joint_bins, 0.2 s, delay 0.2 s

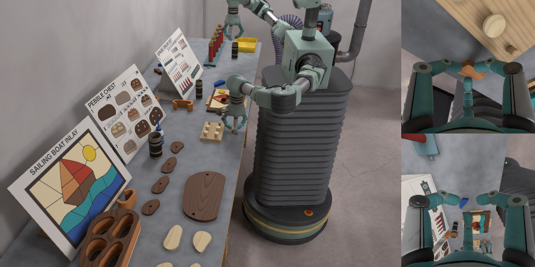R joints 123 69 -91 117 -120 142 45, 356 -359 225, 0 0 -100, -67 74 0, 34, tips 0 -25 133, 22 12 133, -22 13 133. L joints 100 61 -106 126 -120 97 3, 393 287 18, 0 0 -100, 85 -53 0, 26, tips 0 21 134, 18 -10 133, -19 -11 134. Torso joints 326. Base. Camera 582 1763 981, -2 -83 -55, -100 2 0

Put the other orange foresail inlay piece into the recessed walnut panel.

128 128 128 128 128 128 128 60 128 128 128 128 128 128 128 128 128 133 128 130 128 132 133 125 18 128 127 128 127 128 128 129 129 128 128 128 128 128
